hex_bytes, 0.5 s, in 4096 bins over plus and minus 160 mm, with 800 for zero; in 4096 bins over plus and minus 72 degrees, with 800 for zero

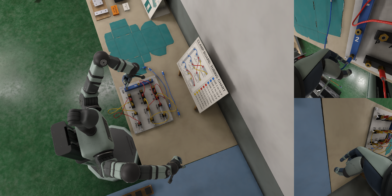R 163 1467 85, 72 67 -14, -43 60 67, 13, tips 13 22 105, 13 58 106, 5 36 62, -8 34 56. L -212 1502 646, -35 65 -67, 26 -62 -74, 13, tips 13 -22 104, 13 -57 105, 5 -37 62, -8 -33 55. Base. Camera 2408, -4 94 34, 100 4 0

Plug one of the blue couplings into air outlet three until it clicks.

800800800800800800D6480080080080080080080080080080080080082E77C84D800800800D678008008007F97EF7FC800800800800800800800800800
